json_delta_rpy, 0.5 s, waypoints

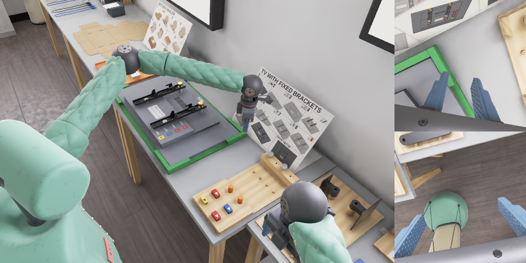R 519 -295 289, 0 0 -100, 0 -100 0, 110. L 853 233 130, 0 1 -100, -62 -78 0, 34. Camera 161 -462 1019, 39 61 -69, 84 -54 0

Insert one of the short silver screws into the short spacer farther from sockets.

{"right": {"position": {"x": -0.3, "y": -0.7, "z": -0.5}, "rotation": {"roll": 0.0, "pitch": -0.1, "yaw": 0.0}}, "left": {"position": {"x": 24.5, "y": -137.8, "z": -14.7}, "rotation": {"roll": -0.1, "pitch": -0.6, "yaw": 17.5}}}
